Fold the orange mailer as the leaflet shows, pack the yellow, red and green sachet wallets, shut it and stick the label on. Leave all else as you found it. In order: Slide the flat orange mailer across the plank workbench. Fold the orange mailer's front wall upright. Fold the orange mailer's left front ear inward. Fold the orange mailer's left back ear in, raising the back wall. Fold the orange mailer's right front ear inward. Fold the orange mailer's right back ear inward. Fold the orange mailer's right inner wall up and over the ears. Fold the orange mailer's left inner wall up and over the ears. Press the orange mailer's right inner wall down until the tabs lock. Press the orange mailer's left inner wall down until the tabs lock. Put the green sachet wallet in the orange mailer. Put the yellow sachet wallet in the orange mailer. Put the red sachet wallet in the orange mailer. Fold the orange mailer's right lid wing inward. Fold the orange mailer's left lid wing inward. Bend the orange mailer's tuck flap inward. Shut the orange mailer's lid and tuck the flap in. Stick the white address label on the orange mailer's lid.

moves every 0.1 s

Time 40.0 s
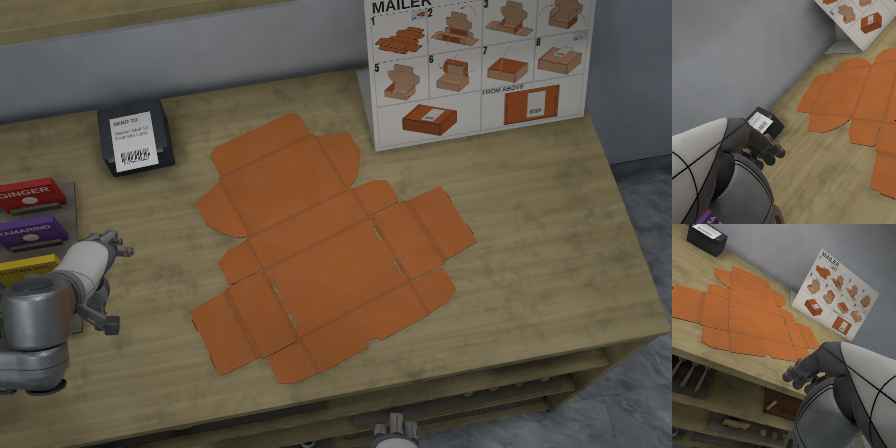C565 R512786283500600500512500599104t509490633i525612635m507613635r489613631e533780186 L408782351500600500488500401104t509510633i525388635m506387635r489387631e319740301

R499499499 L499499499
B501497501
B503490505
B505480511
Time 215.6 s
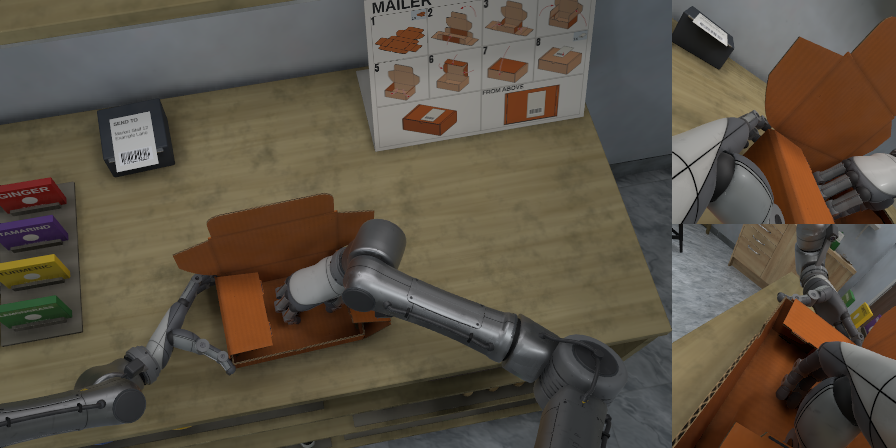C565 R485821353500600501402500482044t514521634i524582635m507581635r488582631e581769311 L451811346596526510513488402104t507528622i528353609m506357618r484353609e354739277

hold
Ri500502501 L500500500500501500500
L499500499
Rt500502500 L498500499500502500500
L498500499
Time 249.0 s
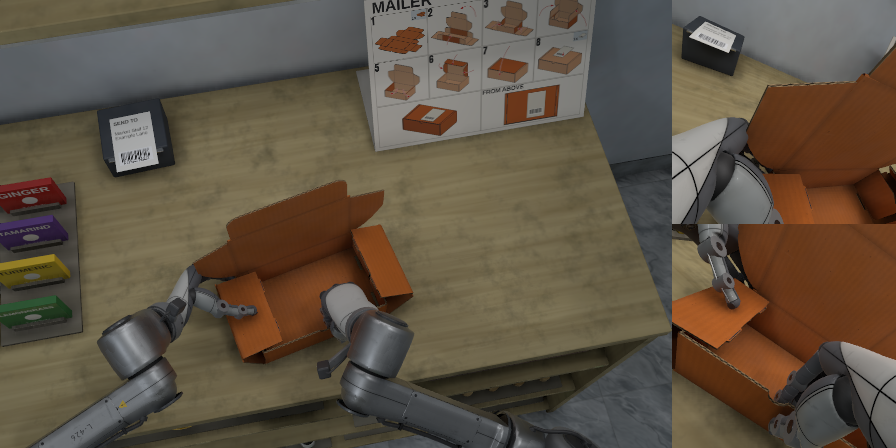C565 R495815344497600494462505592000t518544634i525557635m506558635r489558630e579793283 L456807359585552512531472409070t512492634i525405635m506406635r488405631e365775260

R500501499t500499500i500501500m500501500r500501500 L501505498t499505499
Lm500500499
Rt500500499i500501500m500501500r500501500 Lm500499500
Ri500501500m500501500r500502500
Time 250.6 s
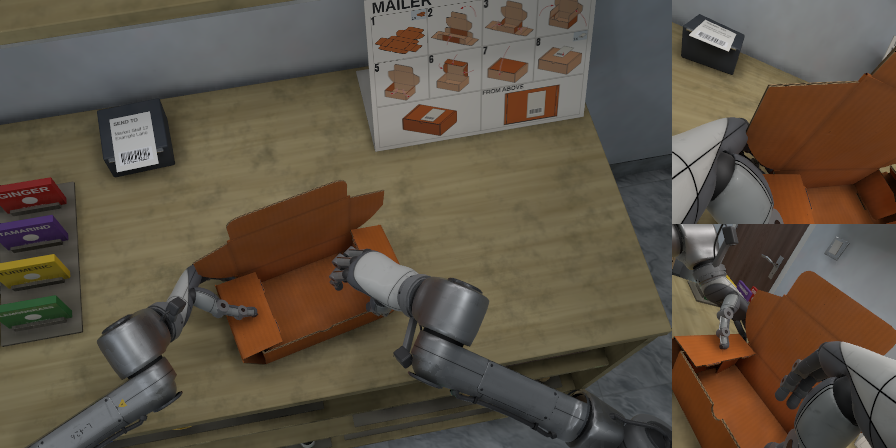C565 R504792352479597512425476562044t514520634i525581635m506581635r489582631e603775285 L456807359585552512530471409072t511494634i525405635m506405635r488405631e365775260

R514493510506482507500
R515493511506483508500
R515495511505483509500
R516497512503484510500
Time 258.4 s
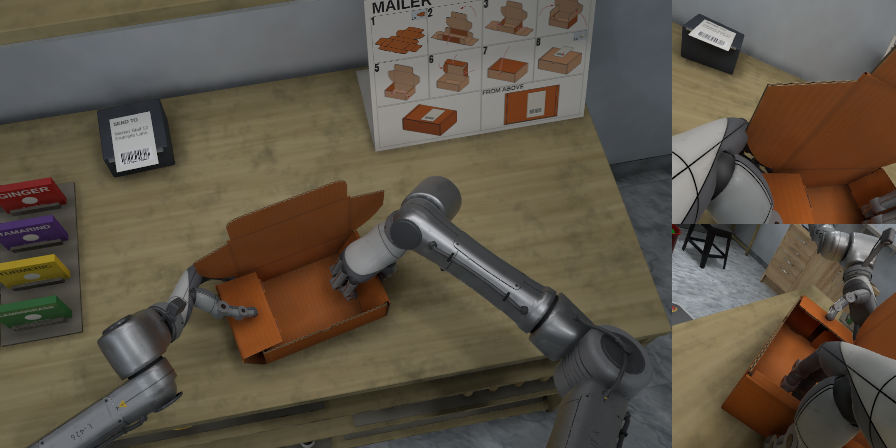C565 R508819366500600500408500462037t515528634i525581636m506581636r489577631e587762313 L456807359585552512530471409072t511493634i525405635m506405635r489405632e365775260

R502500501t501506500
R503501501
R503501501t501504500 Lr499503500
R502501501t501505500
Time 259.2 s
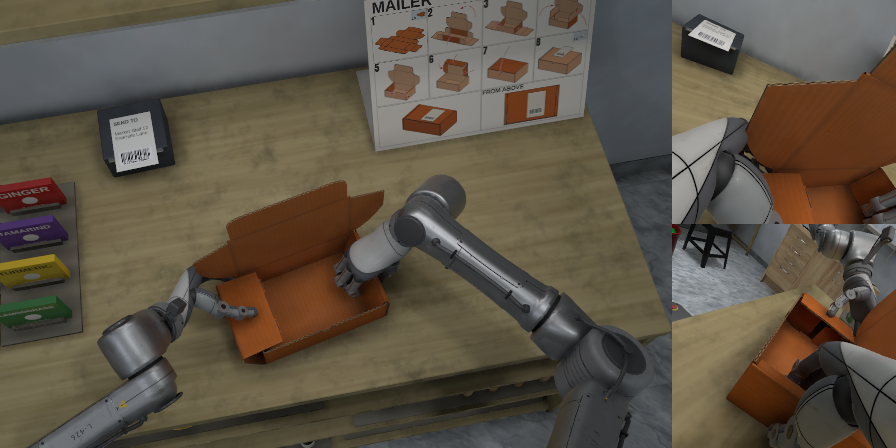C565 R510820367500600500408500462026t516538634i525580635m506581635r489579631e587762313 L456807359585552512530471409072t511493634i525405635m506405635r488405631e365775260

R501500500t503527488i498482496m500490497r500496499
Rt503527487i498483496m500491498r500495499
Rt502525488m500494499
Rt501522489i500493498m500496499r500497500
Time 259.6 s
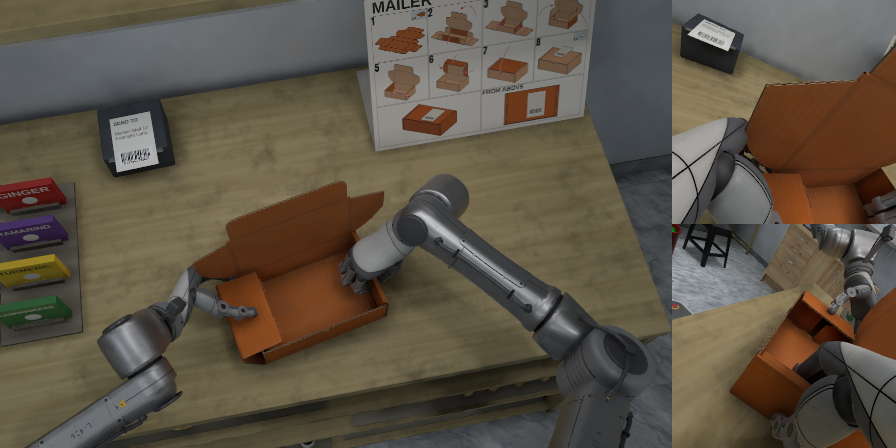C565 R512820367500600500407500462005t518548631i523568633m506570633r489574630e587762312 L456807359585552512530471409072t511493634i525405635m506405635r488405631e365775260

Rt501522490i500492498r500497500
Rt501522490i500491498m500498500 Lr500503501
Rt501522489m500497499r500497500
Rt501523489i499489497m500496499 L500503499t502490501
R497498498t501524489r500498500 L496498498
Rt500523489m500496499r499497500 L490493497r501502500
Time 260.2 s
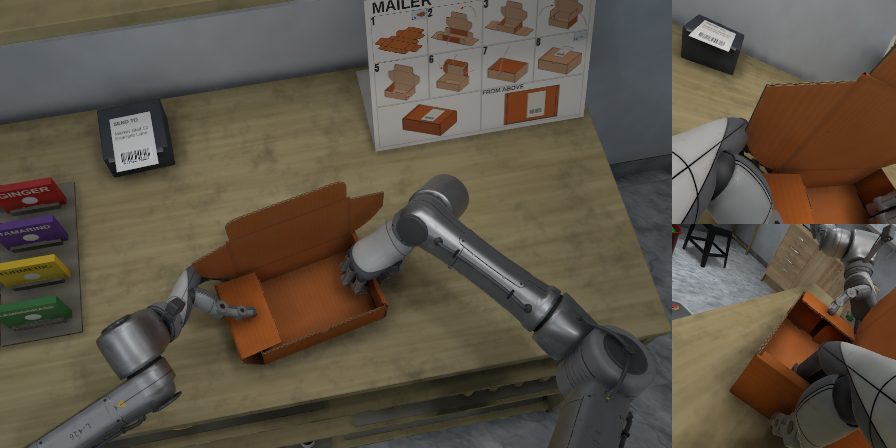C565 R511820367500600500407500462004t519549631i525569634m507570633r489570631e587762312 L455807359585552512530471409069t512491634i525405635m506405635r488405632e364775260

R499499499t500523489i499487496m500494499 L483488495
R501499500t500522489m500493498r500496499 L476485493t500501500r500499500
R502499499t500522489r500495499 L469484489501502501500t499507499e473473490
Rt500523488i498486495m499493497 L464485484502503503500t499508499r499498500e468466487
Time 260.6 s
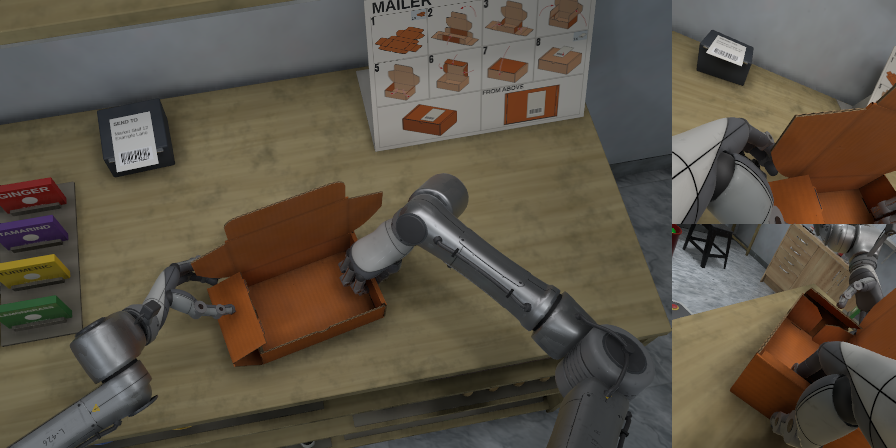C565 R511820367500600500408500462004t519549632i525569634m507570634r489569631e587762312 L446802356584553512530473409065t512487635i525405635m506405635r489406632e356768256

Rt499523488 L469483474503505506500t499506499e469467482
Rt499523488 L482481464504507509500e474472480
Rt499523489 L502478457504508511500
Rt499522489 L519478456504507513500
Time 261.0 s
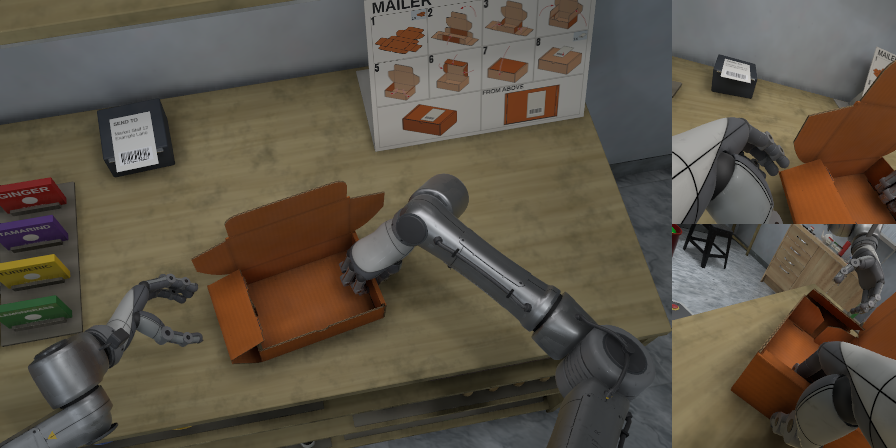C565 R511820367500600500408500462004t519549632i524569634m506569633r488569631e587762312 L438794343578562508525481405071t512492634i525405635m506405635r488405632e345757248

Rt498522489 L534482466504506515500
Rt498522489r501496499 L543486479504505517500
Rt498522489m500493497 L548489493503504519500e530506554
Rt498522489 L549491501503503520500e539503564
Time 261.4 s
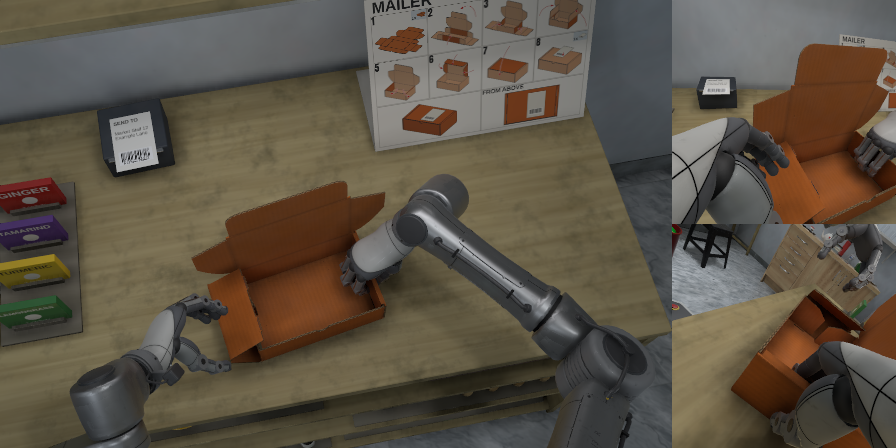C565 R511820367500600500408500462004t519549632i524569634m506569633r489568631e587762312 L450789333564576508523491403071t512493634i525405635m506405635r488405632e352760258

Rt497522489 L550492504503503520500e548502566
Rt497522489r500495498 L551493503503503520500e555499564
Rt497522489 L552494503504502520500e562495562
Rt497522489 L553497505504500519500e569493557
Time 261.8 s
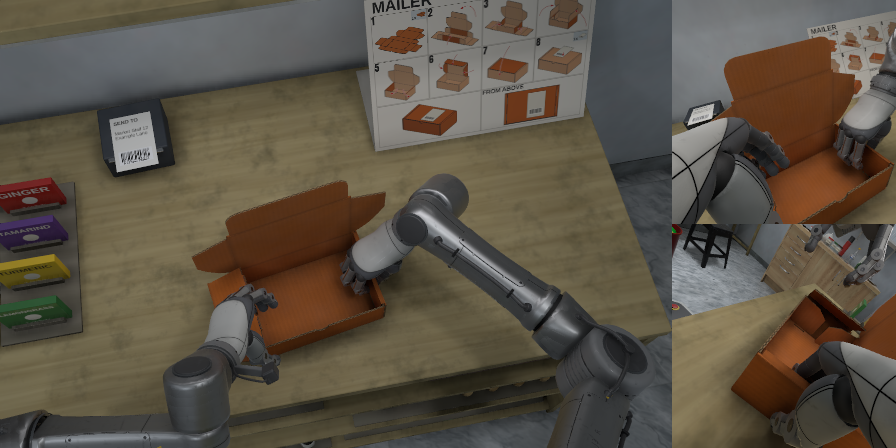C565 R511820367500600500408500462004t518549632i524569634m506569633r489568631e587762312 L472787335537592511520503402071t512493634i525405635m506405635r488405632e374760285

Rt496522489r500496499 L555502507504498519500e576493549
Rt496521489m500493497 L556507508503497518500e580493539
Rt496521489 L556511509503496516500e579495528
Rt496521490 L555515509504494514500e578497519
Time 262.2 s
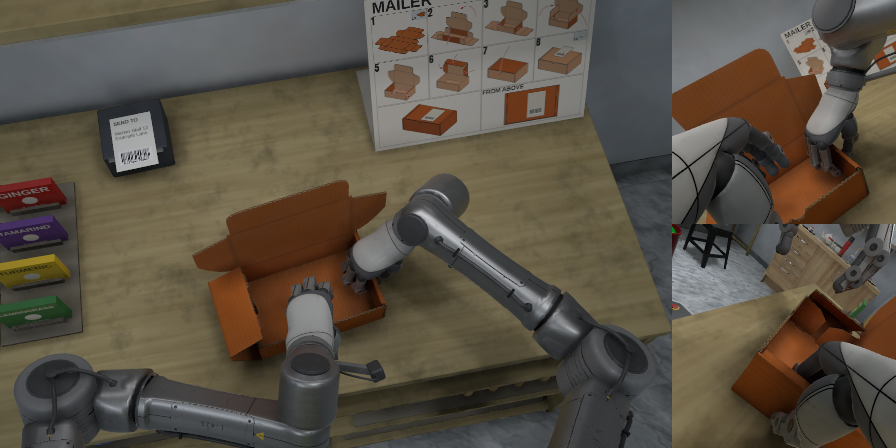C565 R512820367500600500408500462004t518549632i524569634m506569633r489568631e587762312 L495790339512598516522513403071t512493634i525405635m506405635r488405632e407758302

R499499499t496521490i499487496 L553517510504494512500e576497511
Rt495521490 L549518509504494511500e570495504
Rt495521490 L533522506503496508500e548490503
Rt495521490 L516524502e524487504
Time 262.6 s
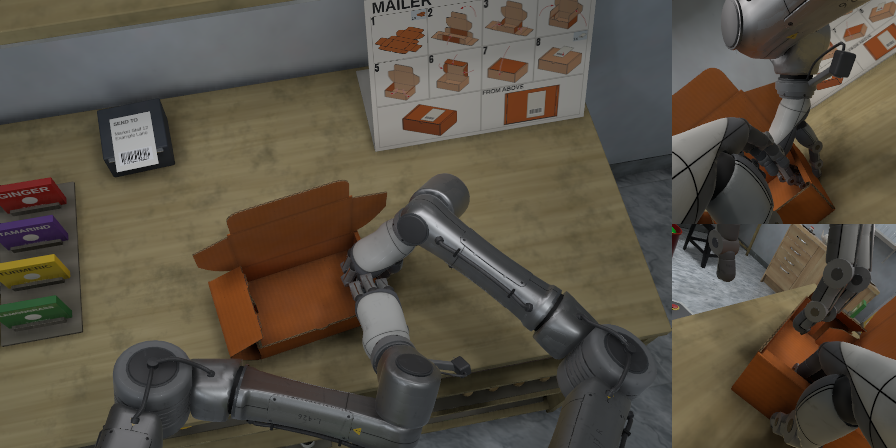C565 R512820367500600500408500462004t518549632i524569634m506569633r489568631e587762312 L513797343495598521527521406071t512493634i525405635m506405635r488405632e435755305

Rt495521490 L503517501e506491504
Rt494521490 L498506500500500499500
Rt494521490m500493497r500496498 L498500499
Rt494521490
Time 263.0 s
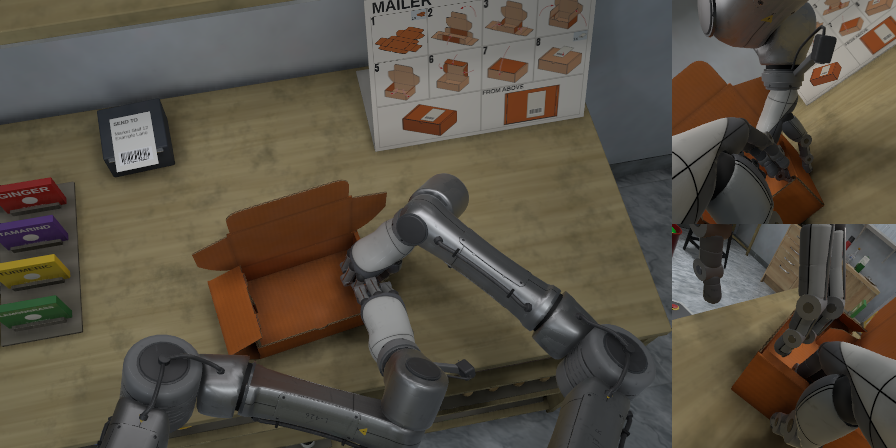C565 R511820367500600500408500462004t518549632i524569634m506569633r489568631e587762312 L515803344493597522527522406071t512493634i525405635m506405635r488405632e437753306

Rt494521490
Rt494520490
Rt493520490
Rt493520490m499492497 L498499499
Rt493520490
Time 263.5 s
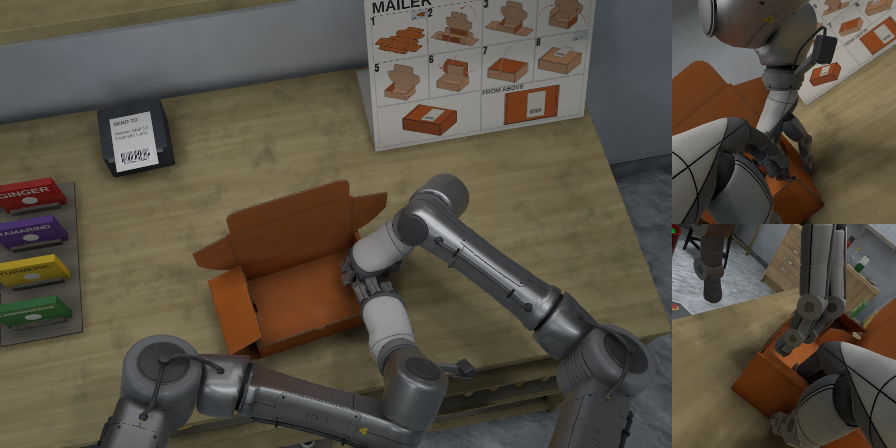C565 R512820367500600500407500462004t518549632i524569634m507568633r489568630e587762312 L515803344494597521527522406071t512493634i525405635m506405635r488405632e436753306

Rt493520490
Rt493520490
Rt493520490r500497499
Rt493520490 L499501498
Rt493520490 L498505497e500497501
Rt493520490m500492496 L497508498e500494503
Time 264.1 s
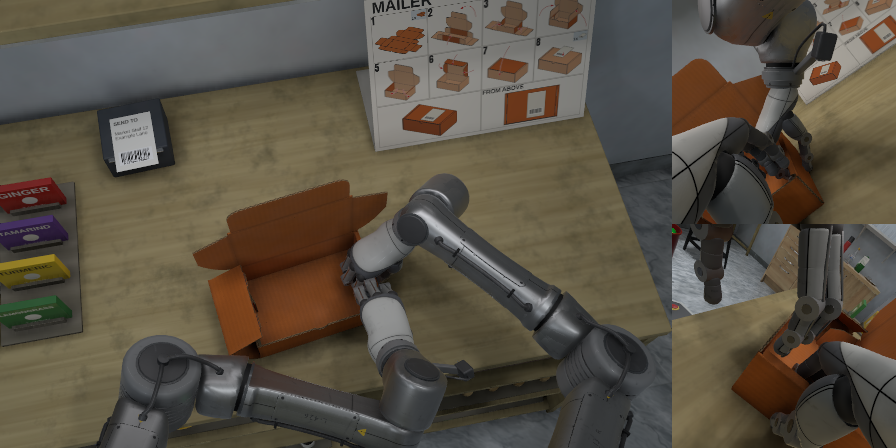C565 R512820367500600500407500462004t518549632i524569634m506568633r489567630e587762312 L514804343494597521527522406071t512493634i525405635m506405635r488405632e436753306

R499500499t493520490 L498506499e501492504
R499501499t493520490 L499505499e502493503
R500502499t493521490 L499505498e503493503
R500503499t493521490 L499506499e503493503
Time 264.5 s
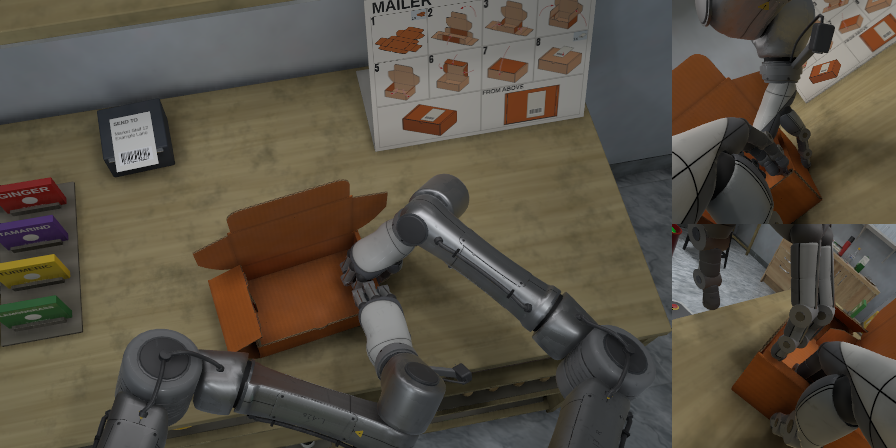C565 R512820367500600500407500462003t518548632i524568634m506568633r489567630e587762312 L514806343494597523527523407072t512493634i525404635m506405635r488405632e437749307

R499504499t493521490 L499508500e503495502
Rt493521490 L499508500i501503501e502496501
Rt493521490i500488496 Le501498501
Rt493521490 L498507501i501504501
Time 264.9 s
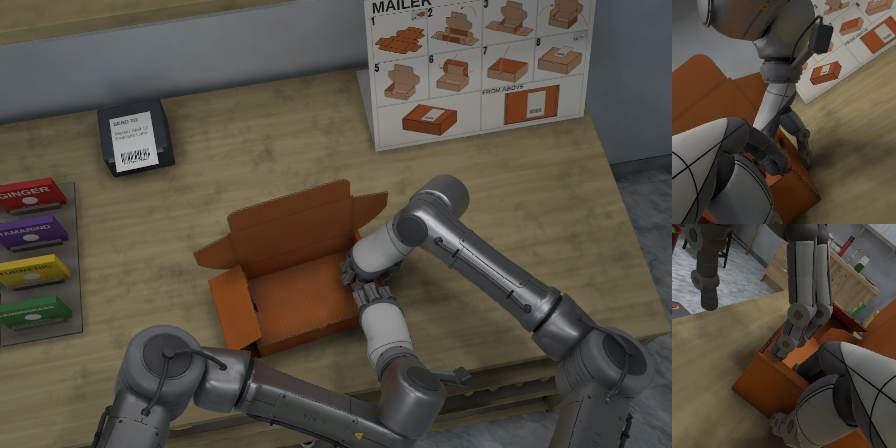C565 R512820367500600501407500462003t518548632i524568634m506568633r489567630e587762313 L514806343494597524527525407072t512493634i524403635m506405635r488405632e438747308

Rt493521490r500497499 Li501505501
Rt493521490i499489497
Rt493521490 Li501505501
Rt493521490 Li501506501
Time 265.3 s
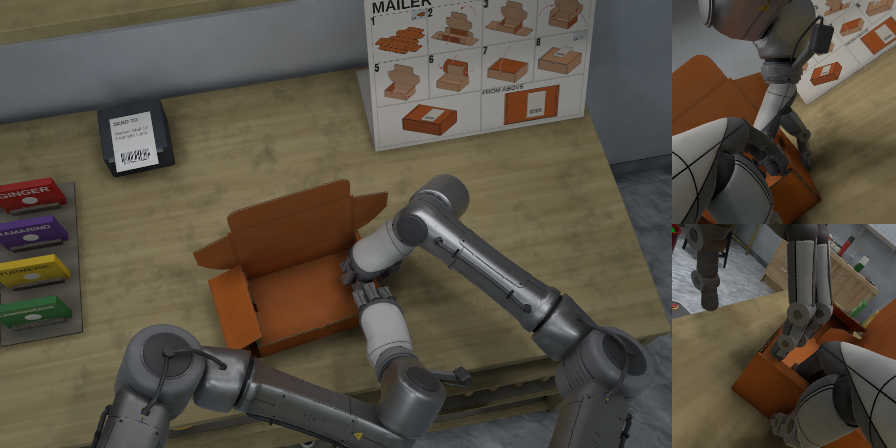C565 R511820367500600500407500462003t518548632i526568634m506568633r489567630e587762313 L514806343494597525527525407072t512493634i524403635m506405635r488405632e438746309

Rt493521490 L499508501
Rt493521490 L499509501
Rt493521490 L499511500i501506501
Rt493521490 L499512500
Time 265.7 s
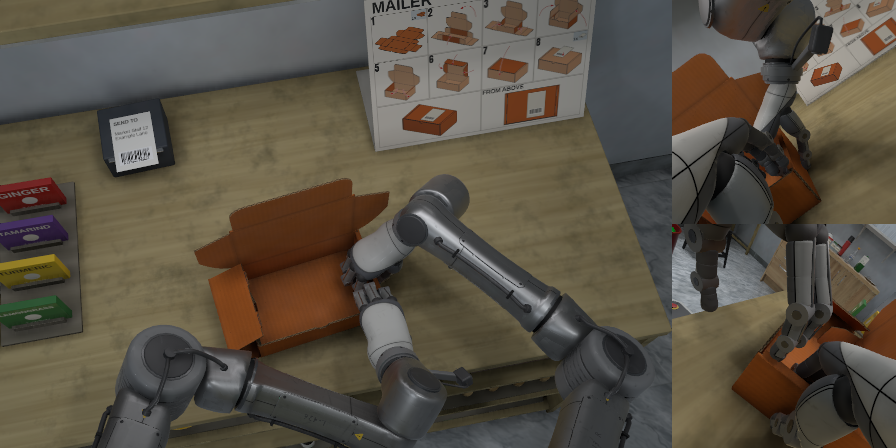C565 R512820367500600501407500462004t518548632i526568635m506568633r489567630e587762313 L515807343494596525527526407072t512493634i525403635m506405635r488405632e438747308

Rt493521490r500496499 L499512501
Rt493521490 Li501508501
Rt493521490
Rt493521490m500492496
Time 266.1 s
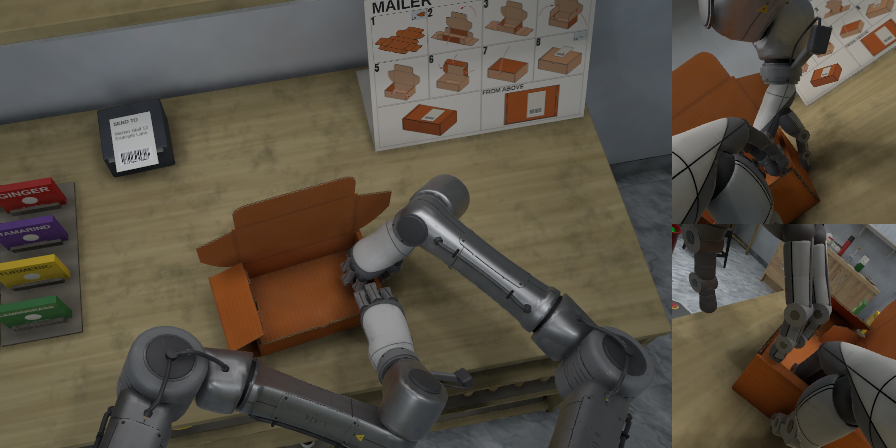C565 R512820367500600501407500462004t518548632i526568635m506568633r489567630e587762313 L515807343494596526527527408072t512493634i525403636m506405635r488405632e438747308

Rt493521490 Li501509500
Rt493521490
Rt493521490r500496498
Rt493521490 L498508500t501495501i501505501m500503500r500503500
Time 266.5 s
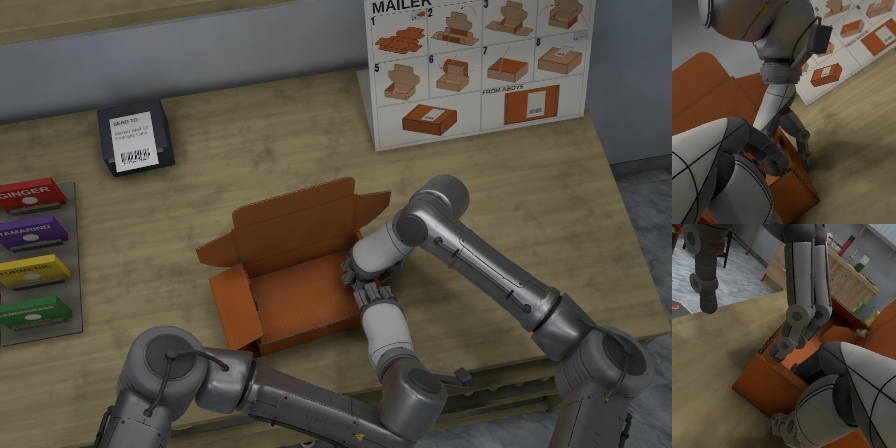C565 R512820367500600500407500462004t518548632i526568635m506568633r489567630e587762313 L515807343494596526527527408072t512492634i525404635m506405635r488405632e438747308

Rt493521490 L498503500t501492501i500507501m500507500r500506500
Rt493521490 L497496499t502489501i500511501m500510500r500509500
Rt493521490 L497488498t501491500i500513500m500511500r500510500
Rt493520490 L493480496498504500500t500498500i500511500m500505500r500505500
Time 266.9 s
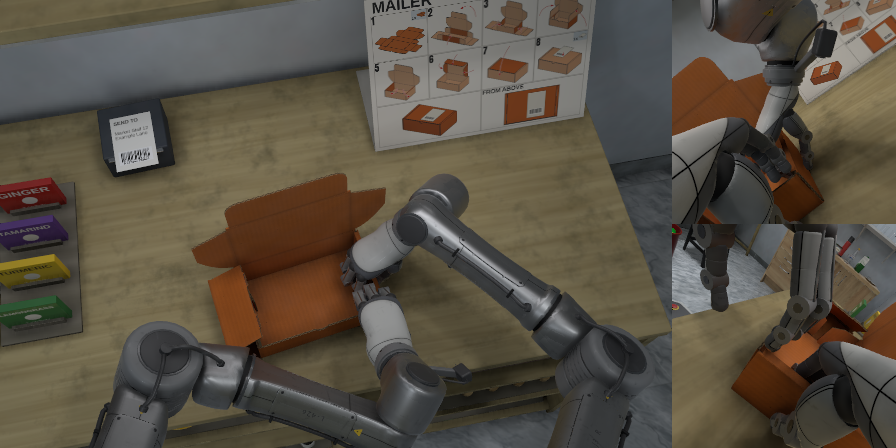C565 R511821367500600500408500462003t518548632i526568635m506568633r489567630e587762313 L514805343494597523527524407052t513482635i525413636m506415636r488414632e437746309

Rt493520490r500497499 L486474496501509500500t500498500i500503500m500504500r500504500e476480509
Rt493520490i498488496 L480476499502514500500t500501500m500501500
Rt493520491 L479482501502517500500t500493498i500504499m500503499
Rt493521491 L479487502503518500500t500499500i500502500m500501500
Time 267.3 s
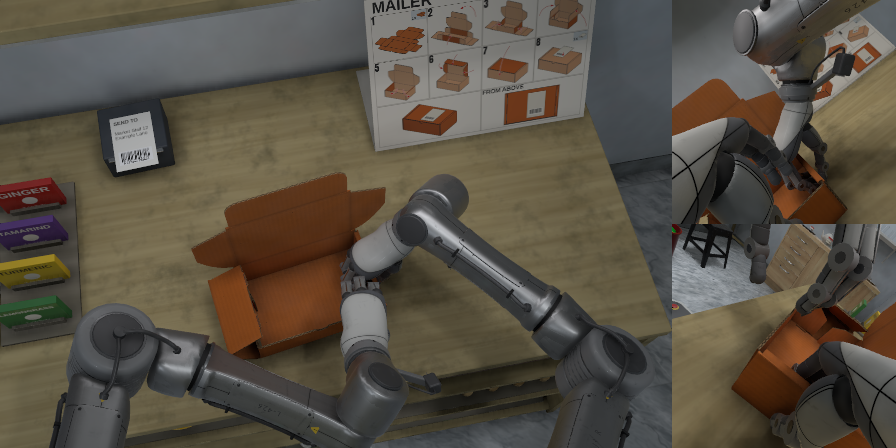C565 R511820367500600500407500462004t518548632i525568634m506568632r489567630e587762312 L507795343499596527507527404043t514478634i525419635m506420635r488418632e424738312

R500503499t493521490 L479490502503518500500
Rt493521490 L480492502503518500500m500499500e460480500
Rt493521490 L481493503503518499500e460479498
Rt493521490 L482496504503518499500
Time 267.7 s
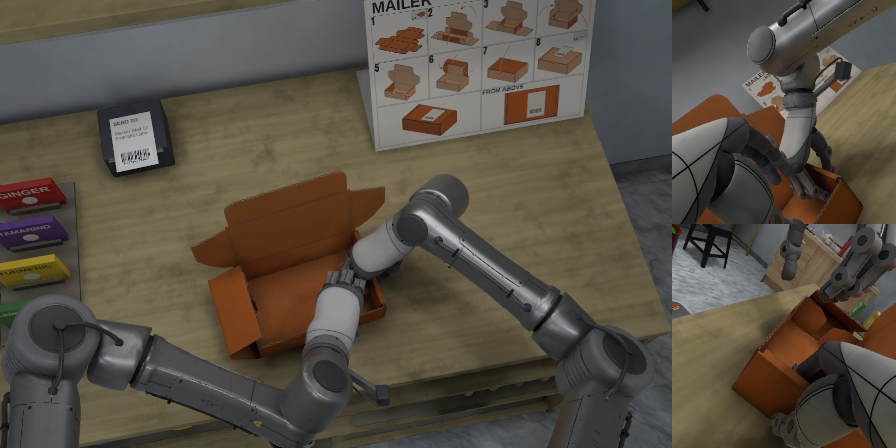C565 R511820367500600500408500462003t518548632i525568634m506568632r489567630e587762312 L499792345506595531482532407045t513480635i525418636m506419635r488418632e407730312

Rt493520490 L483498505503518499500
Rt493520490r500496499 L484500505502519498500
Rt493520491 L484502505502519498500
Rt493520491 L485502506502518497500e465495487
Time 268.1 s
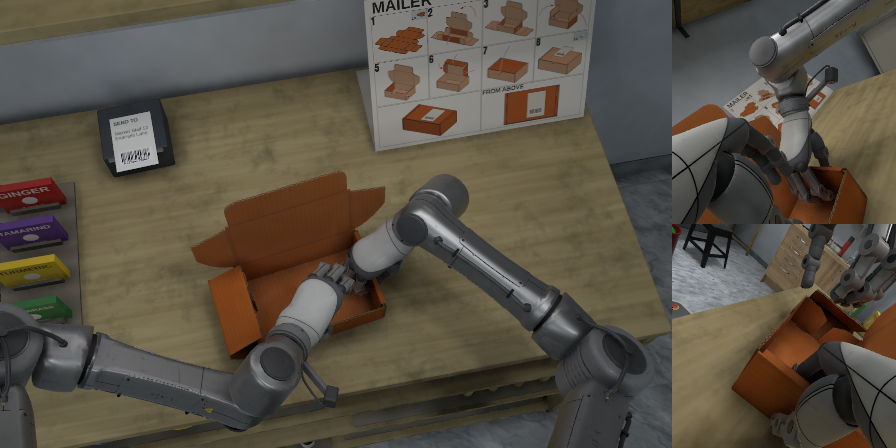C565 R511820367500600500408500462004t518548632i525568634m506568632r489567630e587762312 L493792347516593532458535416045t513480635i525418636m506419635r488418632e392726308

Rt493520491 L485503506502518497500e467497486
Rt493521490 L485503506502518498500e468499485
Rt493521491m500491496 L485503506502519498500e471504484
Rt493521491 L485503507502519497500e473509483
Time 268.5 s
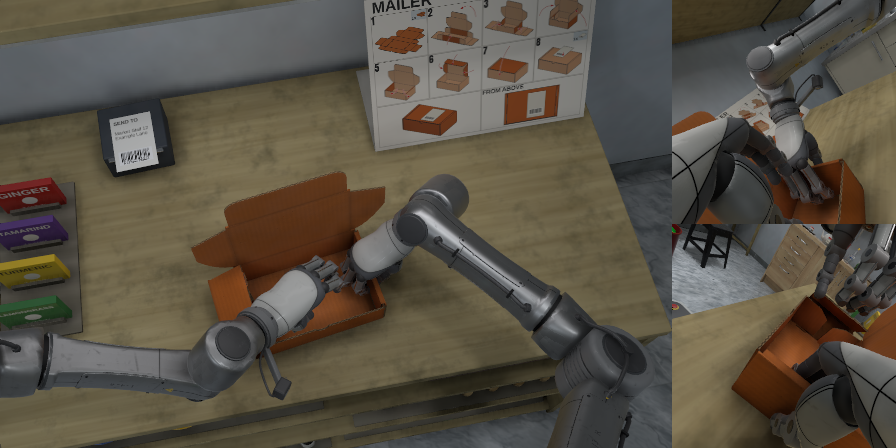C565 R511820367499600500408500462003t518548632i525568634m507568632r489567630e587762312 L489793349525592529441539429045t513480635i525418636m506419635r488418632e379725303

Rt493521491 L485504507502518497500
Rt493521490 L485504507502518498500
Rt493521490r500496498 L485503507502518498500
Rt493521490 L487502506502514498500
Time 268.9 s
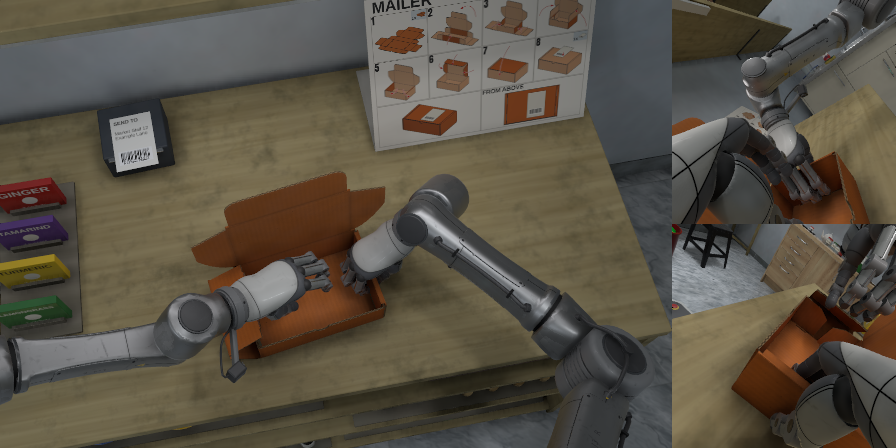C565 R511820367500600500408500462003t518548632i525568634m507568632r489567630e587762312 L482794352536590524424543451045t513480635i525418636m506419635r488418632e371730296

Rt493521490 L493502503501507498500
Rt493521490 L498501501500502499500
Rt493521490r500497499
Rt493521490
Rt493520490
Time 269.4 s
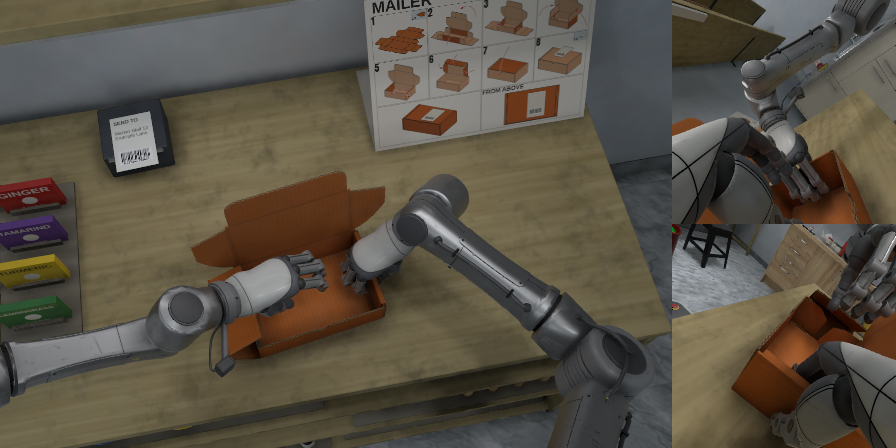C565 R511820367500600500408500462003t518548632i525568634m507568632r489567630e587762312 L481794353537590523423544454045t513480635i525418636m506419635r488418632e369734294

Rt493520490
Rt493520490
Rt493520490
Rt493520490
Rt493520490
Rt493520491
Rt496515494i499491497m499493497
R499502498t498505498i500497499m500498499r500499500
Rt500500499i500501500m500501500r500501500
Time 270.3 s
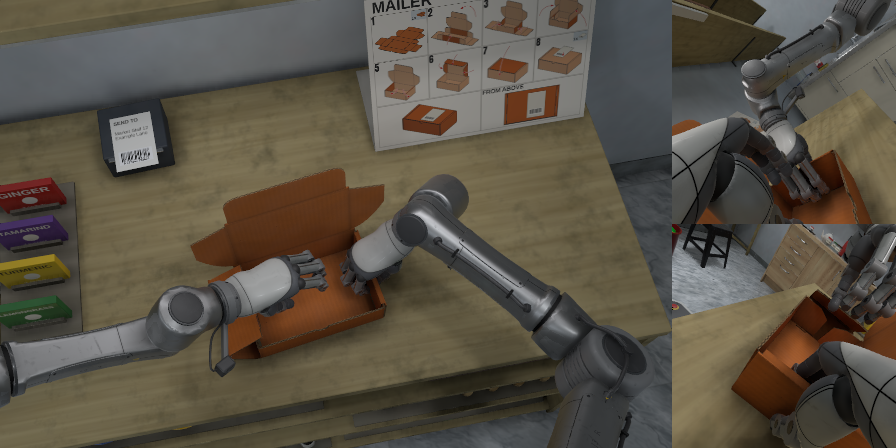C565 R511821367500600500407500462005t518547632i525568634m507568632r489567630e587762312 L481794353537590523423544454045t513480635i525418636m506419635r488418632e369734294

R498501498t500500499
R498499498t500500499i500501500m500501500r500502500 L500499499
R498498498i500501500m500501500
R498497498t500498500i500503500m500503500r500503500
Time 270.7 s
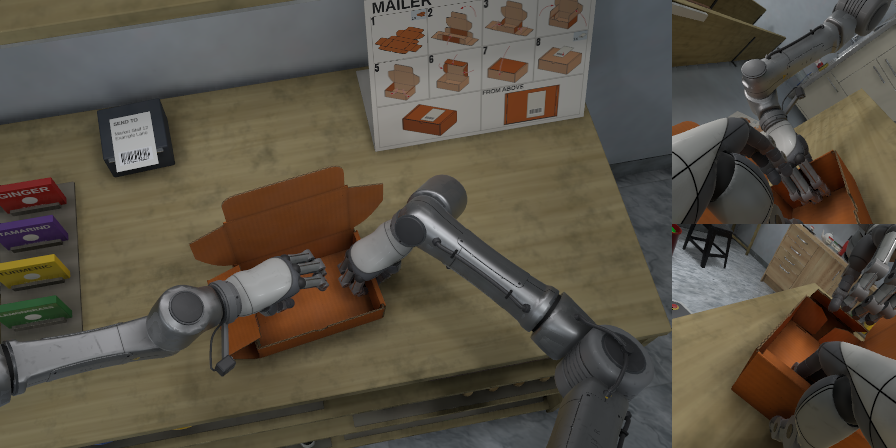C565 R511821367500600500407500462009t518545632i525571635m507570633r489569630e587762312 L482794353537590523423544454045t513480635i525418636m506419635r488418632e369734294

Rt498490501i500507500m500508501r500507501
Rt497482502i500509501m500511502
Rt497483502i500508501m500509502
Rt498491501i499505500m500503501r500501500
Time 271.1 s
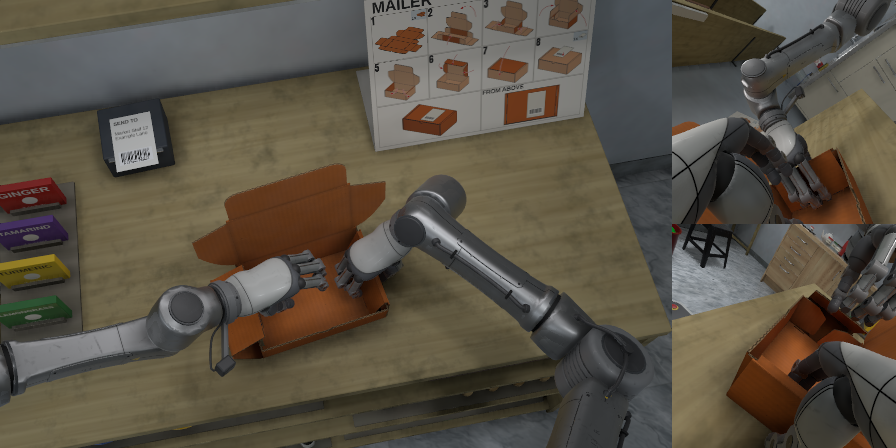C565 R510820367500600500407500462038t515527634i525581636m507581635r489576631e587762312 L482794353537590523423544454045t513480635i525418636m506419635r488418632e369733294

Ri500501500m500499501
Ri500497500m500497500r499499500
Ri500495500m500497500r499499501
Rm500497500
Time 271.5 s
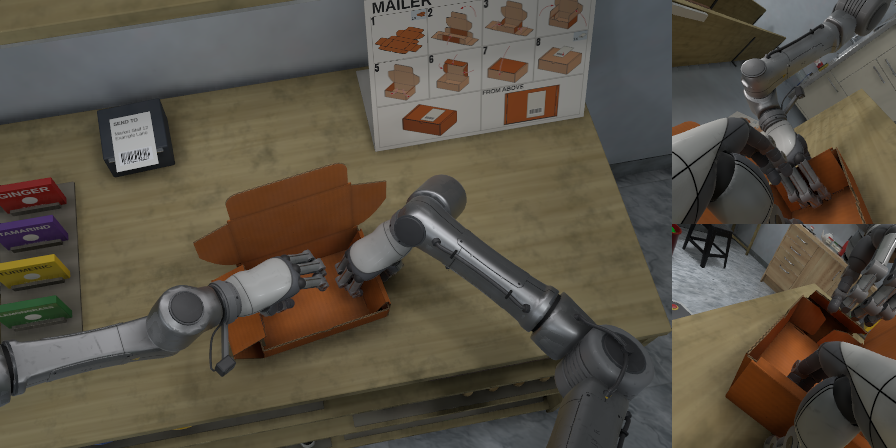C565 R510820367500600500407500462036t515526634i525578635m507578635r488575631e587762312 L482794353537590523423544454045t513480635i525418636m506419635r488418632e369734294

Ri500497500
hold
Ri500498500
Ri500498500
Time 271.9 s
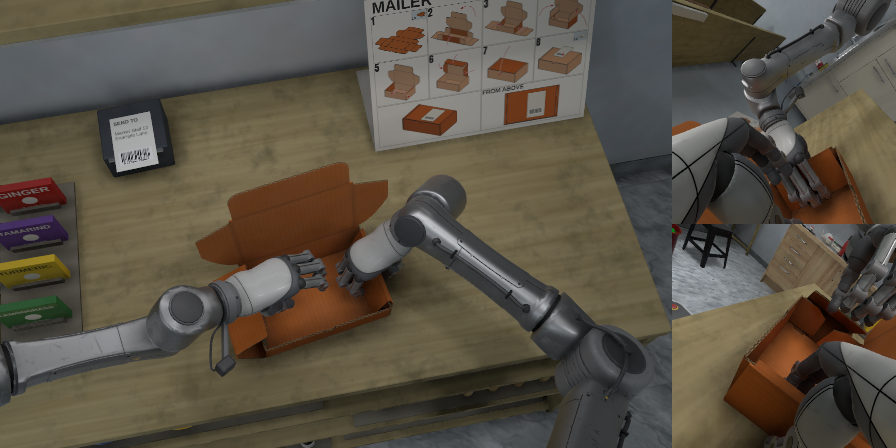C565 R511820367500600500407500462034t515526634i525577635m507577635r488575632e587762312 L482794353537590523423544454045t513480635i525418636m506419635r488418632e369734294

R500499499t500502500i500499500m500497500r500495499
R501499499500501500500t501504500i500501500m500495500r500494499
R503499500500502500500i500501500r500494500
R503499499500502500500t500499500m500498500r501500500
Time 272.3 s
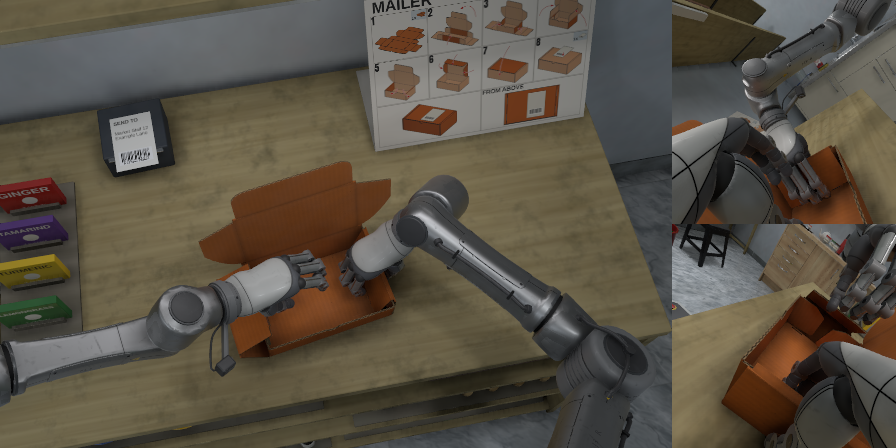C565 R511820367500600500407500464030t515529634i525577635m507573635r488570632e588762312 L482794353537590523423544454045t513480635i525418636m506419635r488418632e369734294

R503498499500502500500t501510498i499492499m500498499r501498500
R502498499500502500500t502523493i499485497m499495498r500497499
R502499499500502500500t503532488i498481494m499491496r500495498
R502499499500502499500t501523491r500497499
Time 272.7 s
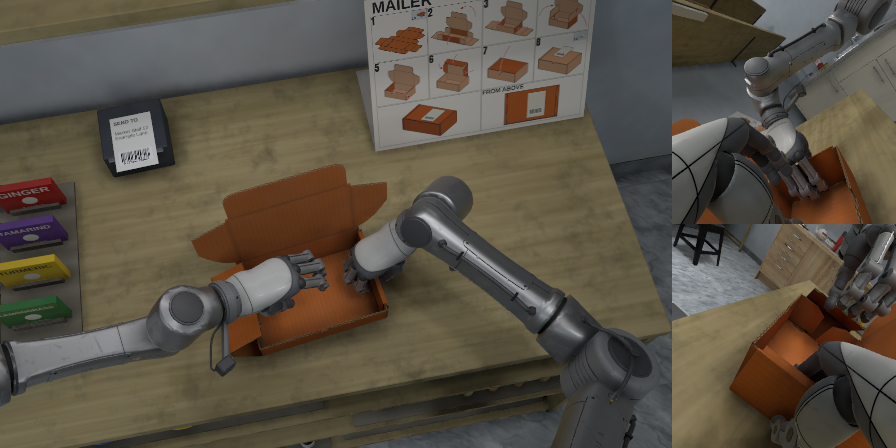C565 R512820367500600500406500466005t518546629i524566633m506567633r489567630e589762311 L482794353537590523423544454045t513480635i525418636m506419635r488418632e369734294

R502498499t499515495i499485495m500493499r500497499
Rt499514495i499484495m500493499
Rt499516493m500493498
Rt499519492i498483494m500492497
Rt499519492
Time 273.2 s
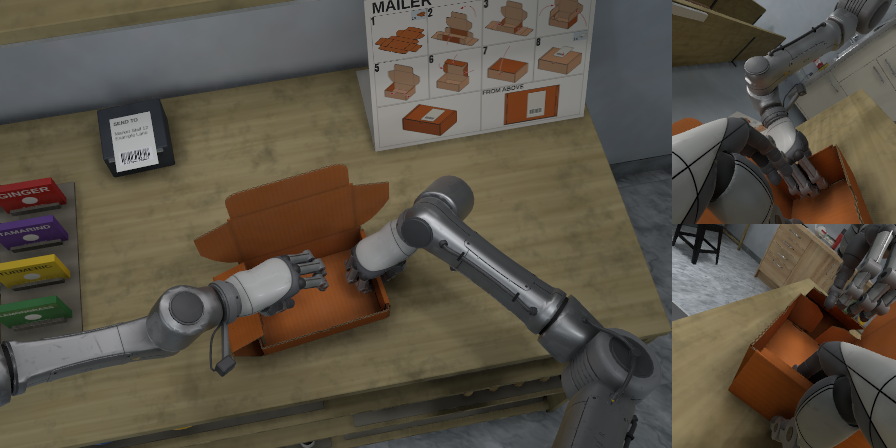C565 R513820367500600500406500467004t518545631i525565634m506565634r489565630e589762311 L482794353537590523423544454045t513480635i525418636m506419635r488418632e369734294

Rt499520491m500492497
Rt499521491i497483493m500491497
Rt499521491
R500499499t498521491
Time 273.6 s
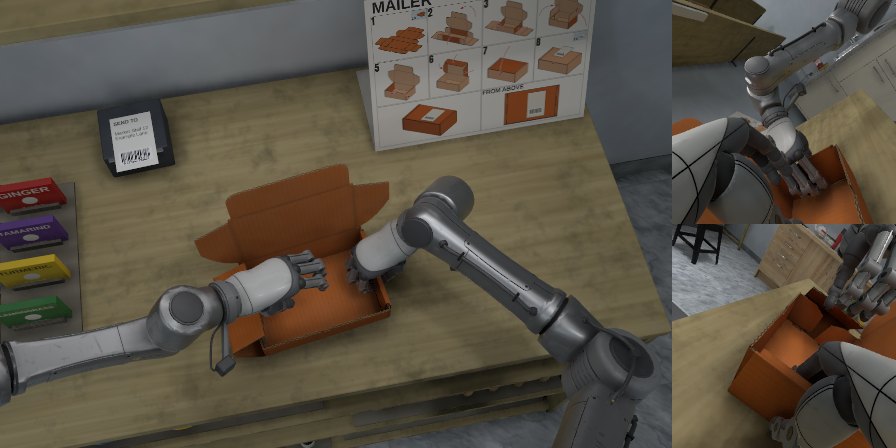C565 R513820367500600500406500467003t518544631i525564634m507564634r489565630e589762311 L482794353537590523423544454045t513480635i525418636m506419635r488418632e369734294

R500500499t498521491i498483493m499491496r500499500 L495498495497497499500t500502500i500497500m500497501r500497500
R500502499t498521491 L487494488492492498500t499506500i500494500m500493501r500494500
R499503498t498521491m499490496 L480491483489488498500t499509499i500491500m500491500r500491500
R499503498t498522491r500498500 L477491481488486498500t498511500i500490500m500490500r500490500
